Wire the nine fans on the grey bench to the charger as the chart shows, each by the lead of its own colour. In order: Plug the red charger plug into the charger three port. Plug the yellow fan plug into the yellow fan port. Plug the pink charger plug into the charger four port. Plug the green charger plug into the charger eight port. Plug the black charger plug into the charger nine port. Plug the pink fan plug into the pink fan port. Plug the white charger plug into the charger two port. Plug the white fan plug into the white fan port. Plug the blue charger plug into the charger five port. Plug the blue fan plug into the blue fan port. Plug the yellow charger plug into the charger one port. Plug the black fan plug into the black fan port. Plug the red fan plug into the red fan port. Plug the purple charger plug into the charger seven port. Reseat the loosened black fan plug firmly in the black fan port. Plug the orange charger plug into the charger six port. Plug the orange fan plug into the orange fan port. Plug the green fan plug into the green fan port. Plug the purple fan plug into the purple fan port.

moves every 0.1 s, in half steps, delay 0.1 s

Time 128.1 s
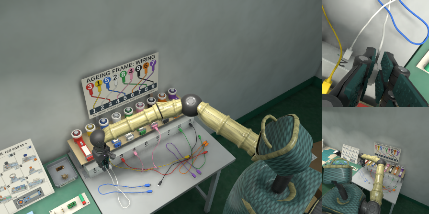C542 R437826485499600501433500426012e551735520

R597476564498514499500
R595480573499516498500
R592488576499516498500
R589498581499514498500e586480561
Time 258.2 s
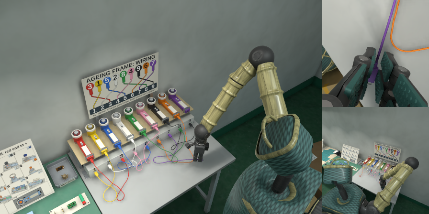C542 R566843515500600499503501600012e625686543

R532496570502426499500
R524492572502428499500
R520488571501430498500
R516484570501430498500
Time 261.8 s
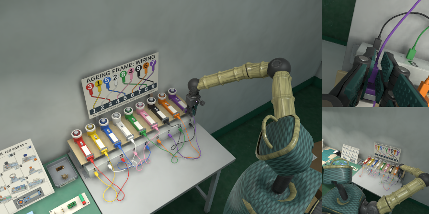C542 R559828594500600501419501441012e658712559

hold
R492498508
R491498511
R489500513
R489500513505498503500
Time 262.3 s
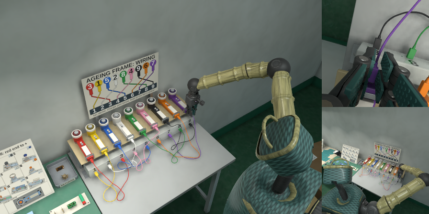C542 R558828595500600501419501441012e657713559

R491500511510500506500
R491502511510500507500
R494500508
R495500505
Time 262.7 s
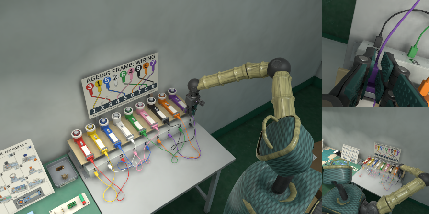C542 R558828595499600504419501441012e658712559

R498498501502500501500
R499498498500500500500
hold
R499498496
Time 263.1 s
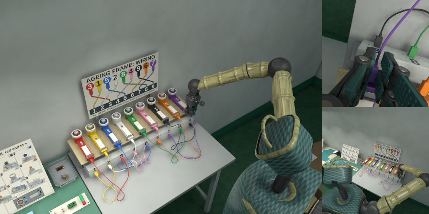C542 R558828595499600504419501441012e659712559

hold
hold
R499498498500500500514
hold
hold
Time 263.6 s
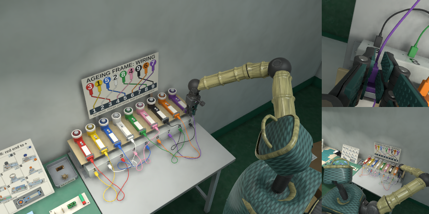C542 R558828595498600504419501441018e659712559

hold
R503492495
R506480490
R509464479
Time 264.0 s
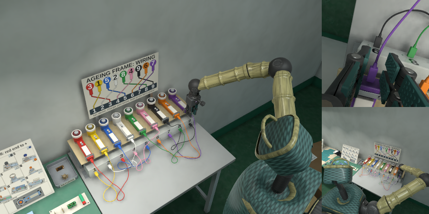C542 R559827594498600504419501441026e660712559

R513452465
R514444446498500499500
R514436425
R514434417495500497518e537460475
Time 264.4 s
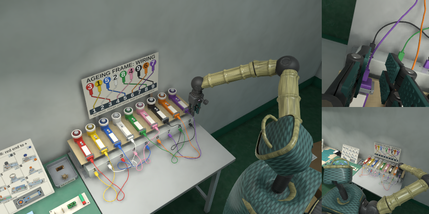C542 R562816585498600504419501441026e666707556

R515436413493500498500
R515448419495500497533
R512464430
R508484448498500499524
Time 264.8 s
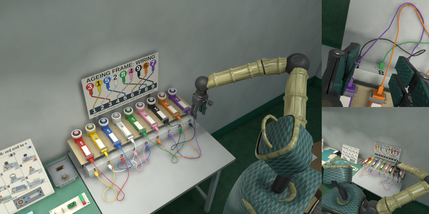C542 R565803567499600501419500441064e675700551

R505504465
R503510481
R500506494
hold
